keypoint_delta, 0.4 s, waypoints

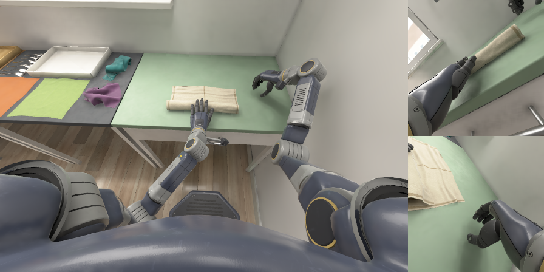R 277 485 540, -10 98 14, -57 -17 81, 39, tips 15 20 124, 21 74 125, 4 74 125, -12 75 122, -28 77 110. L -2 557 396, 2 86 51, -4 51 -86, 31, tips 55 -104 74, 27 -147 93, 4 -154 101, -17 -147 95, -40 -122 85. Base. Head 3 60. Camera 1334, 0 87 49, 100 0 0

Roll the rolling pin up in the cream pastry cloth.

R500500500498500504503501497t500500500i500499500m500499500r500500500l500500500 L501500500499497504499501496t500500500i500503503m500501501r499504504l500500500 B500500500
